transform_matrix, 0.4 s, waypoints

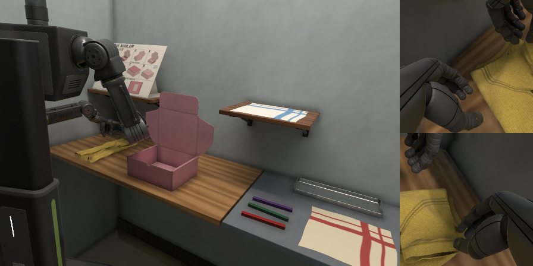R 506 -115 57, 13 6 -99, 98 16 13, 7, tips 13 30 104, 18 50 105, 4 50 105, -11 50 102, -24 52 92. L 510 10 65, 8 -7 -99, -92 38 -10, 28, tips 13 -19 105, 18 -60 105, 3 -60 105, -11 -60 102, -23 -61 92. Base. Camera -793 -672 528, 95 11 -29, 14 -99 7
right matrix: -0.166 0.978 0.126 0.506 0.985 0.159 0.059 -0.115 0.038 0.134 -0.990 0.057; gripper: 0.007; thumb: 0.013 0.030 0.104; index: 0.018 0.050 0.105; middle: 0.004 0.050 0.105; ring: -0.011 0.050 0.102; little: -0.024 0.052 0.092
left matrix: -0.382 -0.920 0.084 0.510 -0.924 0.377 -0.071 0.010 0.033 -0.105 -0.994 0.065; gripper: 0.028; thumb: 0.013 -0.019 0.105; index: 0.018 -0.060 0.105; middle: 0.003 -0.060 0.105; ring: -0.011 -0.060 0.102; little: -0.023 -0.061 0.092
base: 0.000 0.000 0.000

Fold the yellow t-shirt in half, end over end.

right matrix: 0.132 0.989 0.069 0.543 0.987 -0.137 0.083 -0.133 0.092 0.057 -0.994 0.045; gripper: 0.027; thumb: 0.013 0.019 0.104; index: 0.018 0.059 0.105; middle: 0.004 0.059 0.105; ring: -0.011 0.060 0.102; little: -0.023 0.061 0.092
left matrix: -0.551 -0.835 -0.002 0.580 -0.830 0.548 -0.109 -0.037 0.091 -0.058 -0.994 0.044; gripper: 0.029
